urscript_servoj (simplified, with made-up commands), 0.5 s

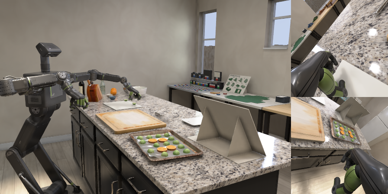R joints 115 74 -101 129 -108 75 -122, 426 -276 175, 0 -1 -100, 100 0 0, 30, tips 16 16 107, 16 78 108, 6 44 74, -10 40 66, -21 39 60. L joints 97 73 -110 60 100 -43 -2, 533 614 62, 0 -1 -100, -98 -22 0, 30, tips 16 -16 107, 16 -78 107, 7 -44 74, -10 -40 66, -21 -39 59. Torso joints 455. Base. Camera 1163 -1655 534, -22 96 -18, 97 23 0
right: servoj([2.0007, 1.2911, -1.7708, 2.2581, -1.8887, 1.3062, -2.1281])
right: rq_move(176)
right: set_thumb([0.016, 0.016, 0.107])
right: set_index([0.016, 0.078, 0.108])
right: set_middle([0.006, 0.044, 0.074])
right: set_ring([-0.010, 0.040, 0.066])
right: set_little([-0.021, 0.039, 0.060])
left: servoj([1.6996, 1.2777, -1.9214, 1.0536, 1.7467, -0.7431, -0.0315])
left: rq_move(177)
left: set_thumb([0.016, -0.016, 0.107])
left: set_index([0.016, -0.078, 0.107])
left: set_middle([0.007, -0.044, 0.074])
left: set_ring([-0.010, -0.040, 0.066])
left: set_little([-0.021, -0.039, 0.059])
set_torso([0.455])
set_base([0.000, 0.000, 0.0000])

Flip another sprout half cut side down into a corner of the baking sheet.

right: servoj([2.0020, 1.2909, -1.7698, 2.2571, -1.8874, 1.3068, -2.1294])
right: set_index([0.015, 0.078, 0.108])
right: set_little([-0.022, 0.039, 0.059])
left: servoj([1.6181, 1.2629, -1.8960, 0.8291, 1.9684, -0.7478, -0.3027])
left: set_thumb([0.016, -0.016, 0.106])
left: set_little([-0.020, -0.039, 0.058])
